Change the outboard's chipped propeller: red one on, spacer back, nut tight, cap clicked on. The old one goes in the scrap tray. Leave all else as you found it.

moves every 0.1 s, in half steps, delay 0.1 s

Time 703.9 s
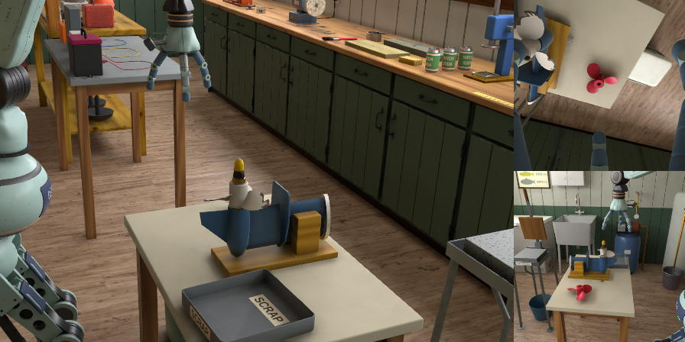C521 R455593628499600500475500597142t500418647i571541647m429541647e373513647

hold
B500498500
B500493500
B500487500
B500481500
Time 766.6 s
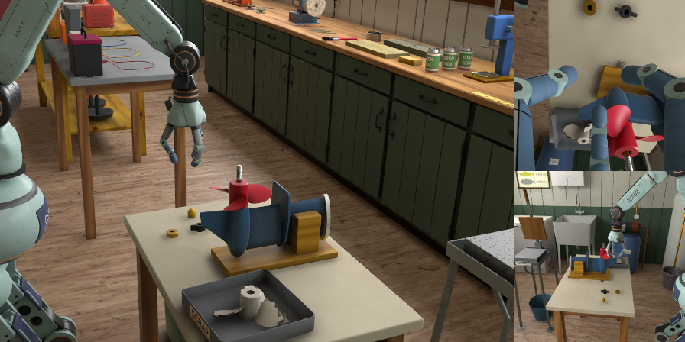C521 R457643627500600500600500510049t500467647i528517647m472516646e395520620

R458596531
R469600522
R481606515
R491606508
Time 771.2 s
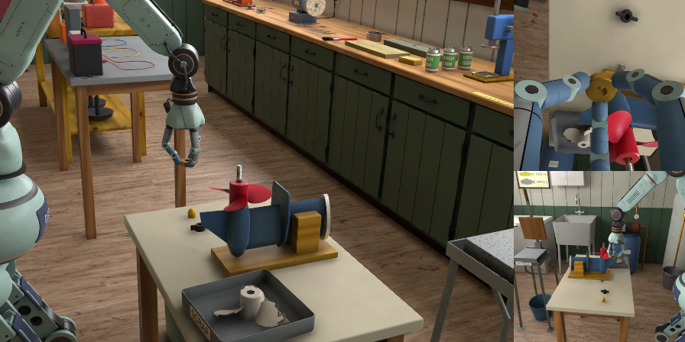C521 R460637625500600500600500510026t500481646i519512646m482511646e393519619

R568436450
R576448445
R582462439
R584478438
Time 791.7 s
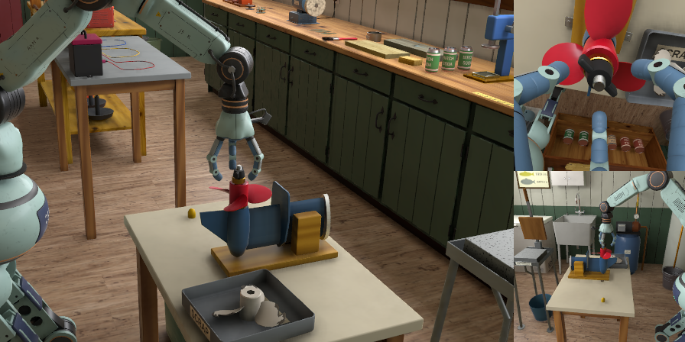C521 R490635598500600500511500401069t500458647i538522647m464521647e412533608

Rt500506500i494497499m505497500
Rt500512500i489494499m510494500
Rt500512500i489494500m510494500
Rt500503499i495497499m504497499
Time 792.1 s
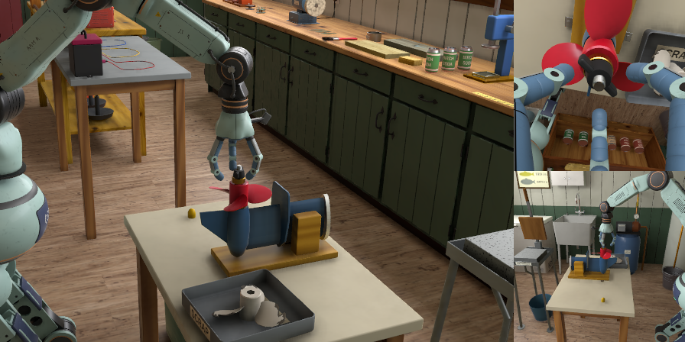C521 R490635598500600500511500401054t500466647i531518646m469518647e413533608

Rt500514495i482489493m518490493
Rt500505499i494496498m506497498
R500502500t500516495i482490492m518490492
Rt500499501i500500501m500500501
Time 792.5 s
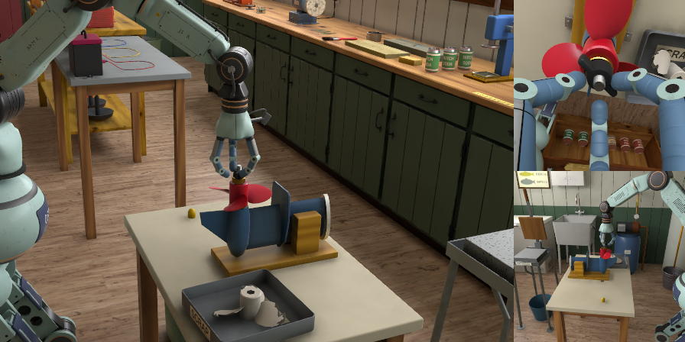C521 R489635598500600500511500401029t500477644i519511643m481511643e413533608

Rt500494503i507504504m493504504
Rt500491504i510505505
Ri510505504
Rt500498500i503502501
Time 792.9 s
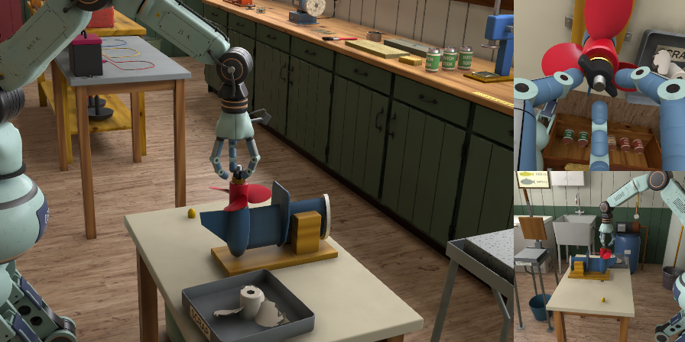C521 R489635598500600500511500401041t500471647i525515647m477514646e413533608

Ri500500499
R500500500500504500500i498499499
R499500503500518500500
R500500504500536500500
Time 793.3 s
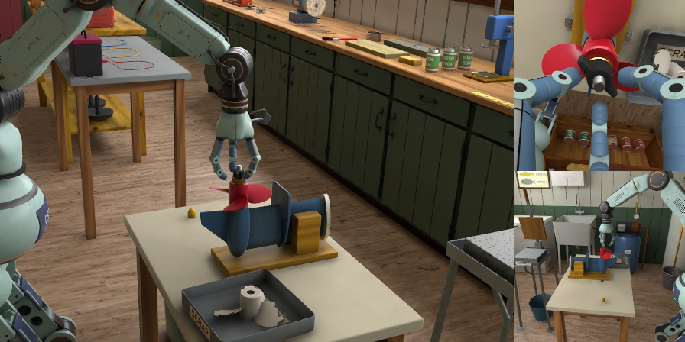C521 R489635598500600500505500400041t500471646i525515646m476514647e413533608

R502500506500558500500
R501500509500578500500
R501500509500584500500
R501498509500584500500
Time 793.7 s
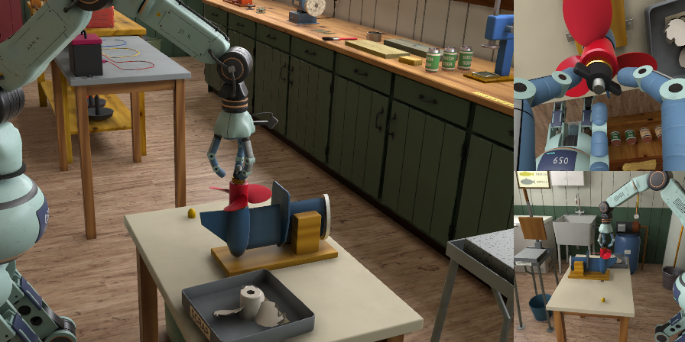C521 R489635600500600500462500407041t500471646i525515646m476514647e413533609

R503500508500586500500
R502500506502584499500
R503500505502584499500
R504500507501580502500
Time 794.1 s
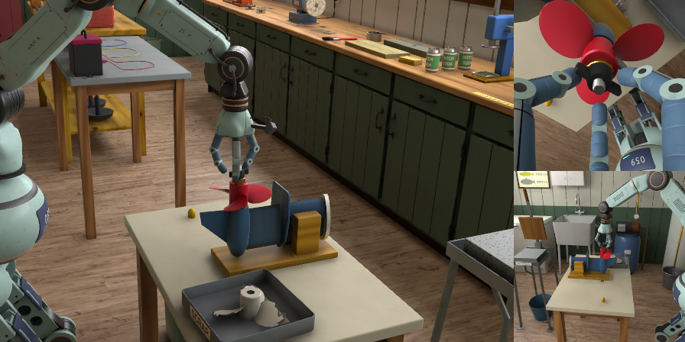C521 R490635601500600500415500448041t500471646i525515646m476514647e413533610

R503500505501550502500
hold
Rt500500501
hold
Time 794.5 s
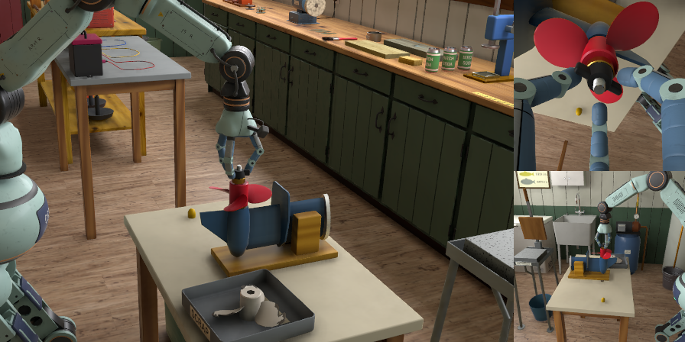C521 R490635602500600500403500476041t500471647i525515646m476514647e413534610

hold
R500490500
R499480498
R499474498
R500478500t500500499
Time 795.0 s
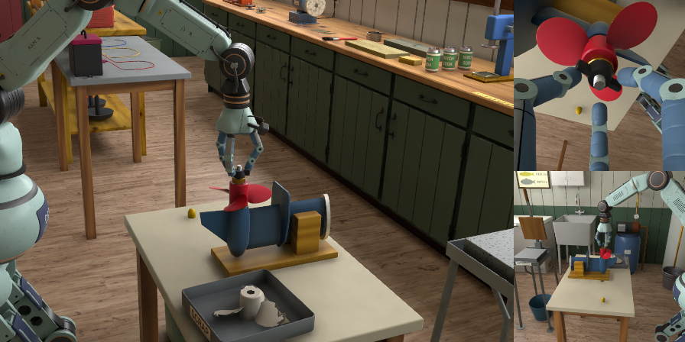C521 R490633602500600500403500476041t500471647i525515646m476514647e412533610

R502486499500492500500
R503496498500478500500
R503500498500458500500
R503500498500438500500
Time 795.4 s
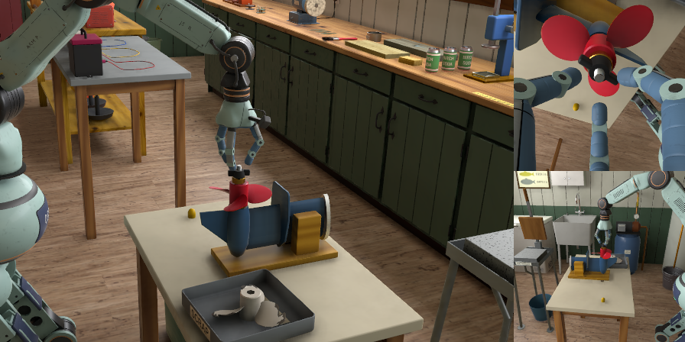C521 R491630602500600500406500465041t500471646i525515646m476514647e412532610

R505500497499418498500
R505500497499404498500
R505500497498398501500
R504500495498398501500
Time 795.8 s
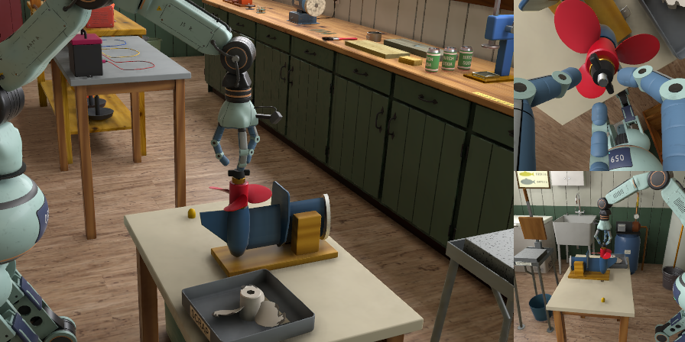C521 R492630601500600500446500416041t500471646i525515646m476514647e412533610

R504500495500398500500
R505500497499396498500
R507500496499396498500
R507500496500396500500
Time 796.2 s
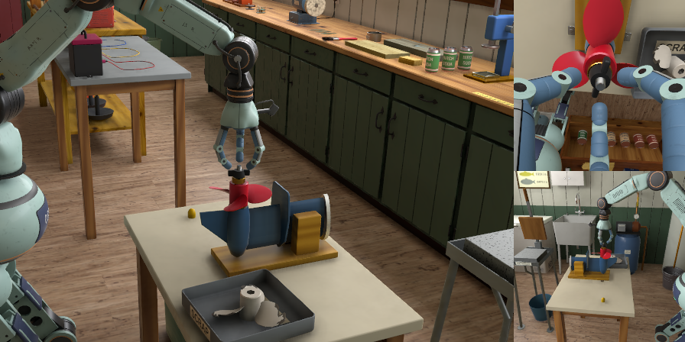C521 R493630600500600500519500402041t500471646i525515646m476514647e413534609

R507500496498398501500
R504500495498398501500
R503500498500400500500
R505498497500396500500
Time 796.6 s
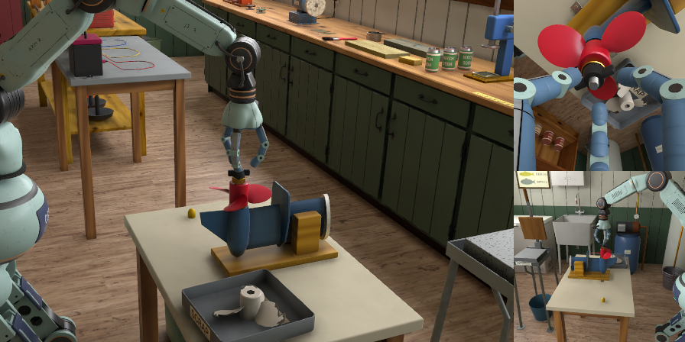C521 R494630599500600500576500435041t500471646i525515646m476514647e414534609

R505500497499396498500
R505500497499400498500
R503500498500412500500
R503500498498426501500
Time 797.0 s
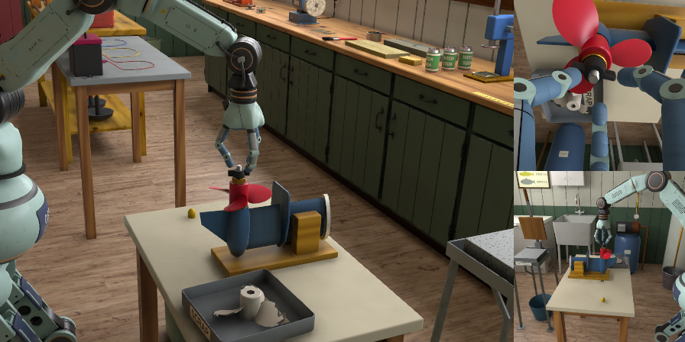C521 R495630599500600500600500505041t500471646i525515646m476514647e414535609

R503500498498446501500
R502500499500468500500
R502500499500486500500
R500502500
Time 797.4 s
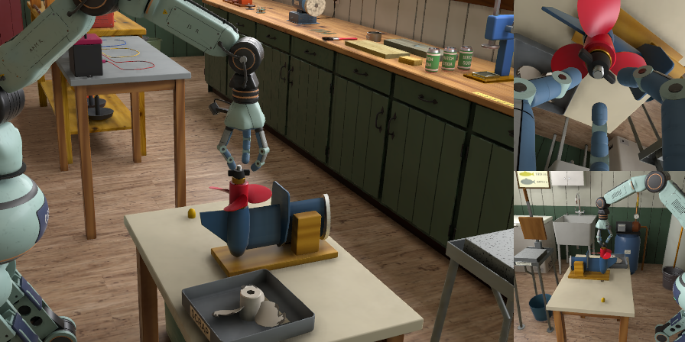C521 R495630598500600500589500546041t500471646i525515646m476514647e415536608

R500512500
R500520500
R500524500
R500522500
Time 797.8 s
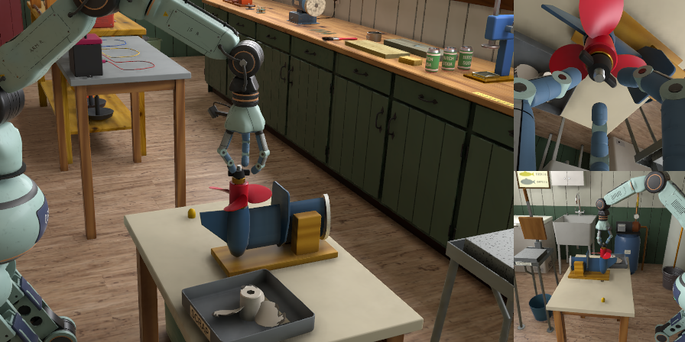C521 R495632598500600500589500546041t500471646i525515646m476514647e416537608

R500516500
R500506500
hold
hold
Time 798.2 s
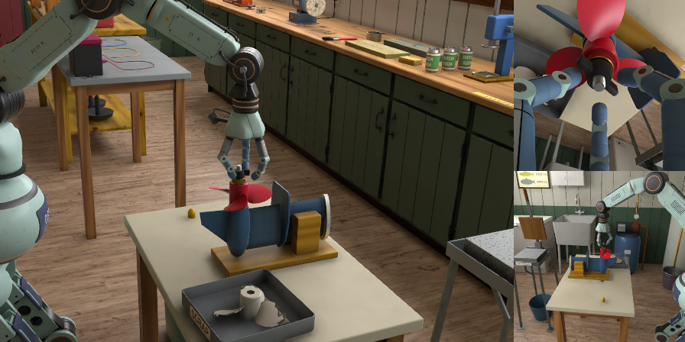C521 R495635598500600500589500546041t500471646i525515646m476514647e417537608

R498500497500520500500
R495500496500542500500
R494500499502550499500
R492502503502552499500
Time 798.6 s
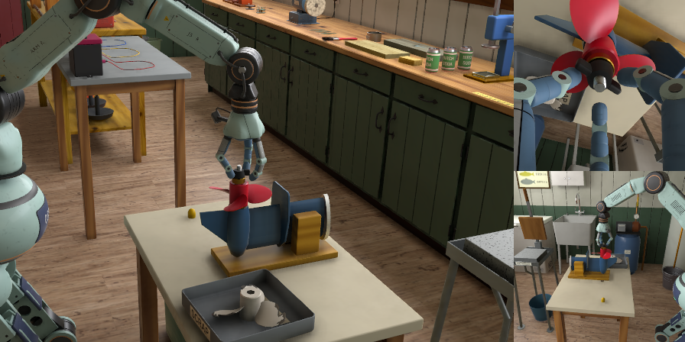C521 R495635598500600500597500523041t500471646i525515646m476514647e416537608

R494502502500550500500
R496500500500550500500
R497500499500550500500
R497500499500550500500
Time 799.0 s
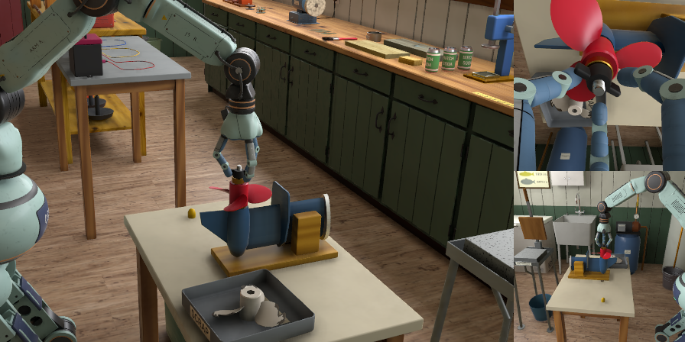C521 R493635598500600500599500485041t500471646i525515646m476514647e415536608

R497500499500550500500t500500501
R496500500500550500500
R496500500502550499500
R496500500502550499500
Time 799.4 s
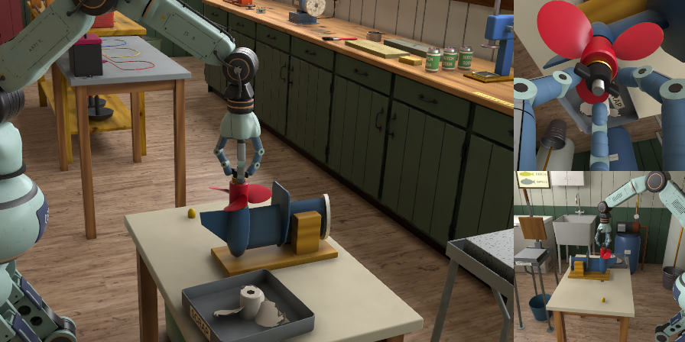C521 R493635598501600500587499450041t500471647i525515646m476514647e415535608

R496500500501550502500
R496500500501550502500
R496500500500550500500
R497500502500550500500t500500499
